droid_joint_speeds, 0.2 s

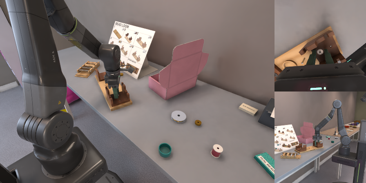R joints -26 24 112 0 44 70, 399 92 41, 0 0 -100, -69 -72 0, 28. Torso joints 387. Base. Camera 54 -440 514, 55 59 -59, 72 -70 -3

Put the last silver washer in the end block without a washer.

[0.00, -0.22, -0.11, 0.00, 0.33, 0.00, 0.65, 0.000, 0.000, 0.000, 0.00]
